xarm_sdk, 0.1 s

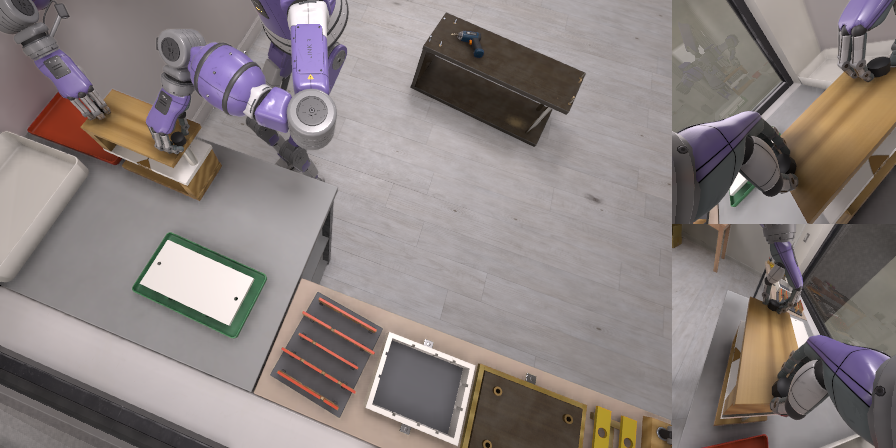R 516 -72 987, -1 -1 -100, 14 99 -1, 29, tips 16 25 124, 22 69 125, 4 70 126, -13 63 122. L 442 139 987, 0 1 -100, -100 -9 0, 30, tips 16 -25 124, 21 -69 126, 3 -70 126, -13 -64 122. Base. Camera 557 739 1721, -28 -22 -94, -68 73 3
right.set_servo_cartesian([516.1, -71.6, 987.1, -179.3, -0.3, 172.2])
right.set_gripper_position(256)
right.move_thumb(15.7, 25.3, 124.5)
right.move_index(21.7, 68.8, 125.5)
right.move_middle(3.9, 69.6, 125.8)
right.move_ring(-12.6, 63.4, 121.9)
left.set_servo_cartesian([441.7, 139.4, 986.9, 179.8, 0.4, -85.1])
left.set_gripper_position(261)
left.move_thumb(15.9, -24.8, 124.3)
left.move_index(21.2, -69.0, 125.7)
left.move_middle(3.3, -69.6, 125.8)
left.move_ring(-12.7, -63.6, 121.9)
base.move(0.0, 0.0, 0.0)

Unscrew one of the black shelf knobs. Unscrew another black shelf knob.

right.set_servo_cartesian([515.5, -69.7, 987.7, -179.6, 0.1, 148.6])
right.set_gripper_position(389)
right.move_thumb(14.8, 18.0, 124.5)
right.move_index(21.6, 75.8, 125.5)
right.move_middle(3.9, 77.2, 125.9)
right.move_ring(-12.6, 76.5, 121.9)
left.set_servo_cartesian([440.5, 140.3, 987.9, 179.7, 0.0, -109.0])
left.set_gripper_position(400)
left.move_thumb(15.3, -16.1, 124.3)
left.move_index(21.2, -75.7, 125.7)
left.move_middle(3.3, -76.1, 125.9)
left.move_ring(-12.7, -75.6, 122.0)
base.move(0.0, -0.1, 0.0)
